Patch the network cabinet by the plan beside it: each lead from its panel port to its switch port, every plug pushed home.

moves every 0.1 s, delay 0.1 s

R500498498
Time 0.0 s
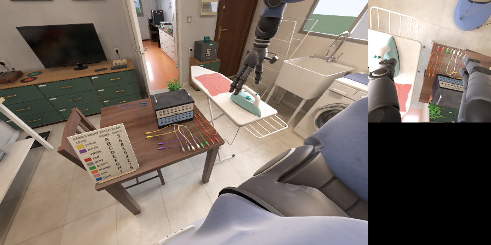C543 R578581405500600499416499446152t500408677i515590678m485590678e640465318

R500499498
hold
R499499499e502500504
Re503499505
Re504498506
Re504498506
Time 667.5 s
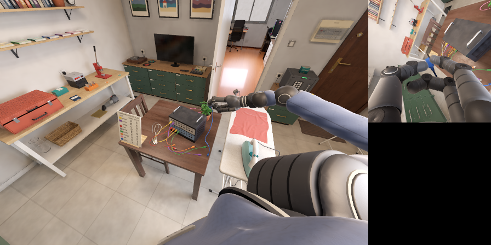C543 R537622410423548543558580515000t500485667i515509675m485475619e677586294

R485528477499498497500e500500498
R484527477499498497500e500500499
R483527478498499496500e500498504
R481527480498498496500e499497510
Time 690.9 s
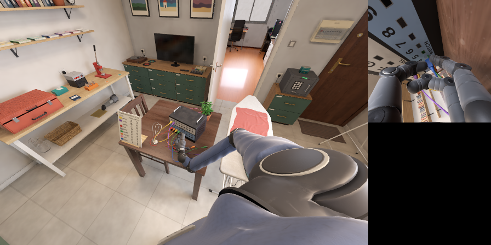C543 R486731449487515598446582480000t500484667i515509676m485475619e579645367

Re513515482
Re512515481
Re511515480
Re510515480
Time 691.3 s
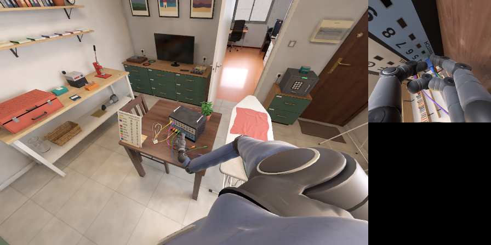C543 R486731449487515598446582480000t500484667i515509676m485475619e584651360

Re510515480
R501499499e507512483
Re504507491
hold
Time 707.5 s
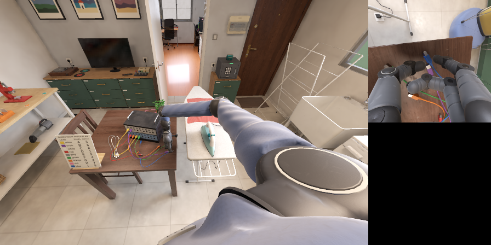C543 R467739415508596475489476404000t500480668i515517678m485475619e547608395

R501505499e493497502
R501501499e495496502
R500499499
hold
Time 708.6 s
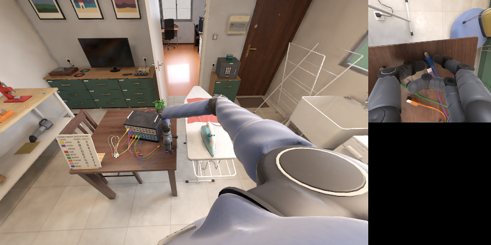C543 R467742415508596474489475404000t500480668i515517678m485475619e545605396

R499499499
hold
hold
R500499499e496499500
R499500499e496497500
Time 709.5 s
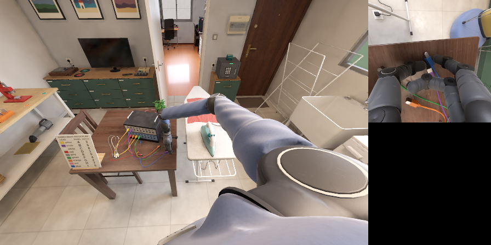C543 R467743415508596474490475404000t500481667i515517678m485475619e544604397

Rt500499500
R500500498t500499502
R500501498
Rt500499502
hold
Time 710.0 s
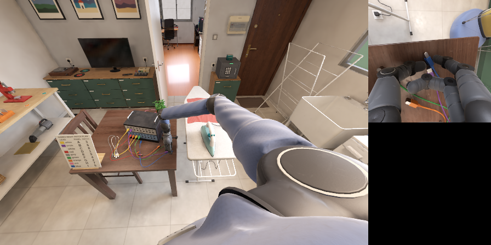C543 R467743415508596474490475404000t500480667i515516678m485475619e543604397

Rt500501500
Rt500502498i500501501
Rt500511496i500488497
Rt500511497i500482492
Rt500505501
Rt500502502
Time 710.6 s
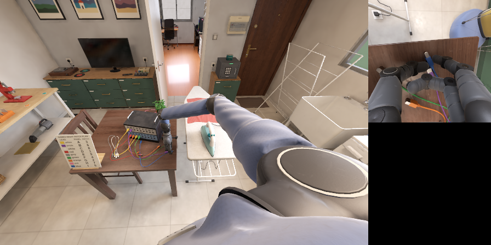C543 R467743415508596474490475404000t500488665i515512676m485475619e543604397

Rt500503501
Rt500505499
Rt500507496
Rt500507495
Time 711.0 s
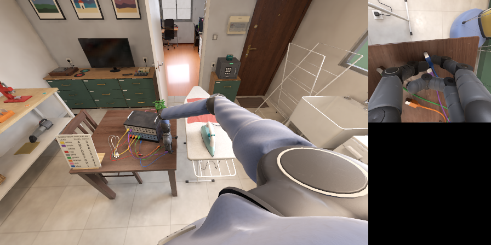C543 R467743415508596474490475404000t500487667i515512676m485475619e543604397

hold
hold
hold
hold
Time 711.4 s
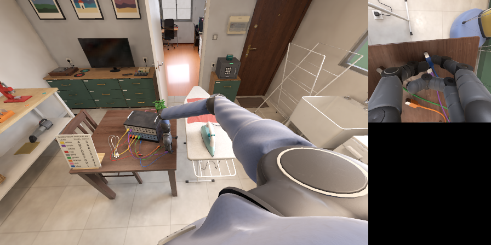C543 R467743415508596474490475404000t500487666i515512676m485475619e544604397

R500495499501499500500
R499488498501497500500e498492503
R496476497500495500500e494478508
R493465496500493500500e489463512
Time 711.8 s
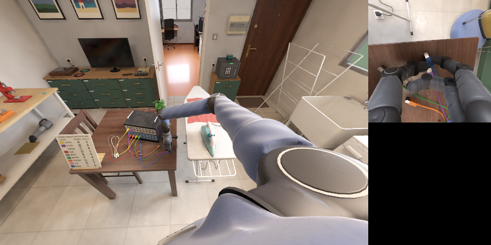C543 R467741414509596475492475403000t500487666i515512676m485475619e544600398

R491455497500491500500e487455513
R491450497499490499500e483451512
R490449497499489499500e485455509
R489449497499489499500e482454507
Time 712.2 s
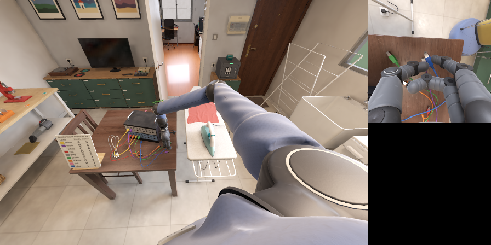C543 R464722413512596476505475403000t500487666i515512676m485475619e540579403

R488450498499488499500e480458505
R486450499499486499500e478462503
R485451498499485499500e477462501
R482451499500485500500e474456500
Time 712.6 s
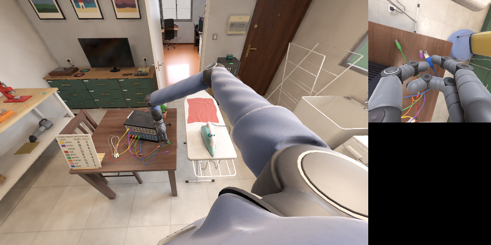C543 R459702413517596478523475406000t500487666i515512676m485475619e533561405

R483451500500485499500e474460498
R482451499499485499500e473463496
R482453499499485499500e473459494
R482451500500486500500e473455492
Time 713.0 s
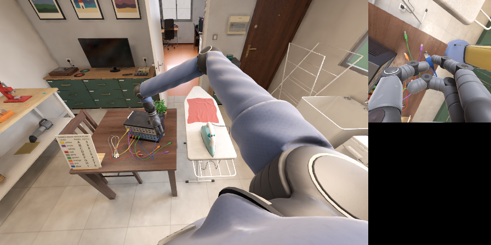C543 R452682414521596482543474413000t500487666i515512676m485475619e524542404

R482452500500485499500e475462491
R482453501500485499500e477469491
R481454501500484499500e473462487
R480454501500482500500e469455483
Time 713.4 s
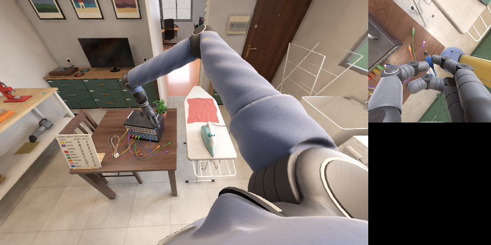C543 R445663415525596488561475425000t500487666i515512676m485475619e515525400

R480454501500481500500e471458482
R480454502500481499500
R481455503500480499500
R481455503500480499500
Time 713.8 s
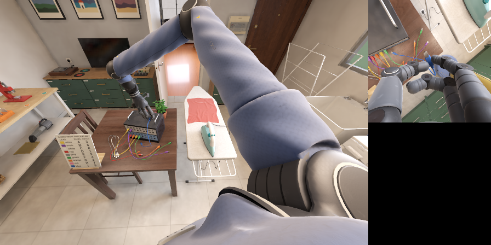C543 R436644416527596495579474445000t500487666i515512676m485475619e506508392

R482456503500479500500
R484456502500478500500
R487454502500478500500
R492454501500479499500e493468481
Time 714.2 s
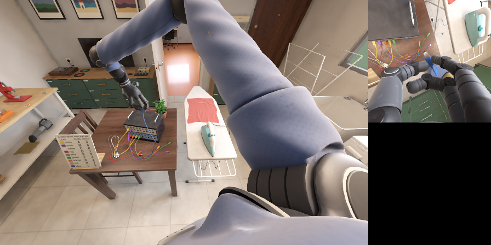C543 R429626419527596503593475472000t500487666i515512676m485475619e502494385

R499454500500479499500
R506454500500479500500
R516458500500479500500
R525464500500478500500
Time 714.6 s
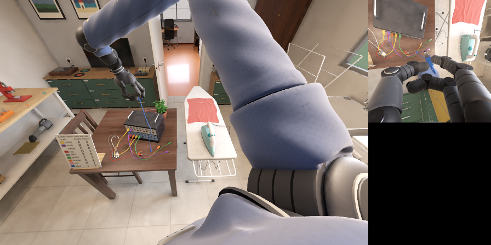C543 R430607420525596511597474502000t500487666i515512676m485475619e508479379

R533473500500477500500
R538480500500477499500
R539487500500479499500e547490502
R536491500500481500500
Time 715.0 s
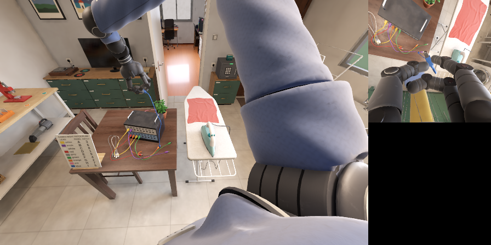C543 R444597421520596519590474534000t500487666i515512676m485475619e527470377

R530495500500484500500
R524496499500488499500
R515497498500493499500
R507497499500496500500
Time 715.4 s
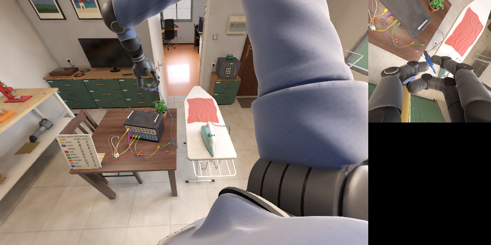C543 R456595422515596523581474553000t500487666i515512676m485475619e540468377

R503498498
R502499498500499499500
hold
R501498498
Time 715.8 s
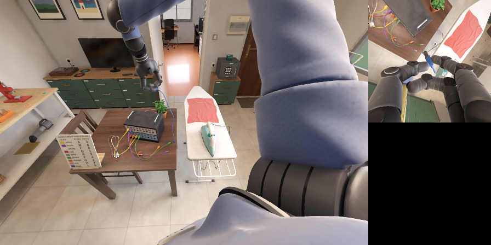C543 R458595422515596524579474555000t500487666i515512676m485475619e542468377

hold
R500498498
hold
hold
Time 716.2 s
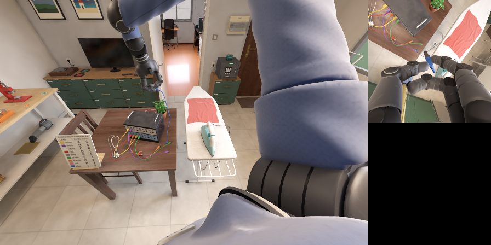C543 R458595422515596523579474555000t500487666i515512676m485475619e542468377

hold
hold
R499499497
hold
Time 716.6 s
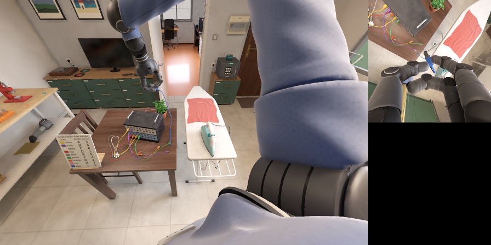C543 R458595422515596523579474555000t500487666i515512676m485475619e542468377

R499498498
R499498498
hold
hold
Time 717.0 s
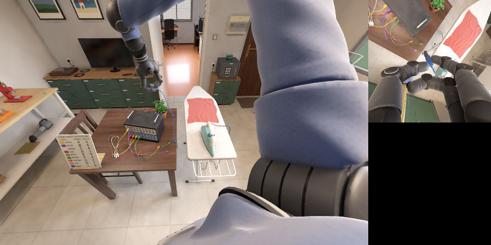C543 R458595422515596523579474555000t500487666i515512676m485475619e542468377

hold
hold
hold
hold
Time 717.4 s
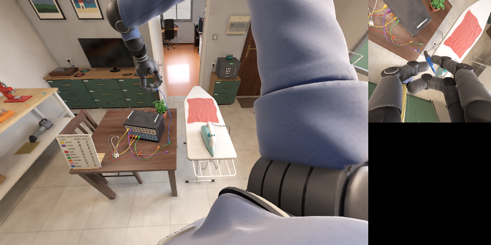C543 R458595422515596523579474555000t500487666i515512676m485475619e542468377

hold
hold
hold
hold
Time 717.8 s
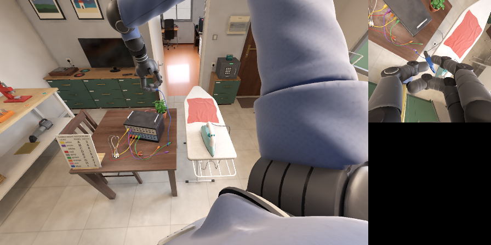C543 R458595422515596523579474555000t500487666i515512676m485475619e542468377

hold
hold
hold
hold
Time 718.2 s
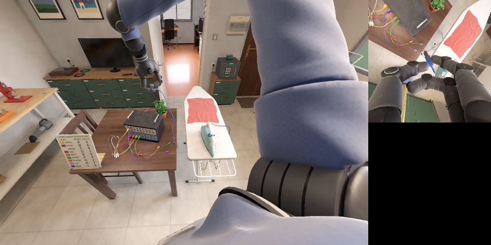C543 R458595422515596523579474555000t500487666i515512676m485475619e542468377

hold
hold
hold
hold
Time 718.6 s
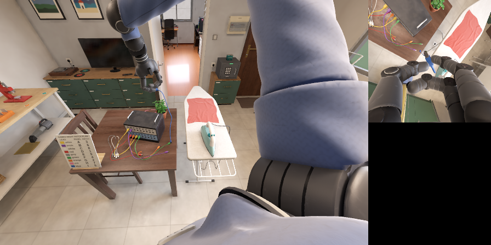C543 R458595422515596523579474555000t500487666i515512676m485475619e542468377

hold
hold
hold
hold
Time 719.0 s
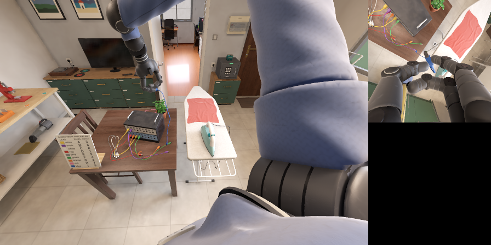C543 R458595422515596523579474555000t500487666i515512676m485475619e542468377

hold
hold
hold
hold
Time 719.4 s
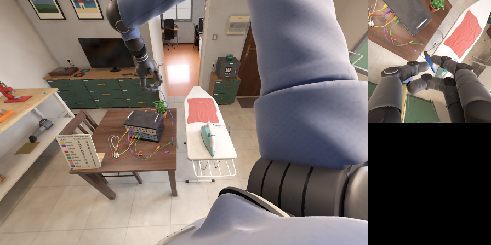C543 R458595422515596523579474555000t500487666i515512676m485475619e542468377

hold
hold
hold
hold
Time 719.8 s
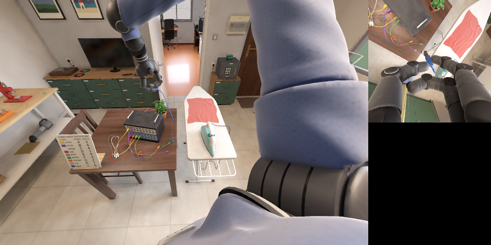C543 R458595422515596523579474555000t500487666i515512676m485475619e542468377

hold
hold
hold
hold
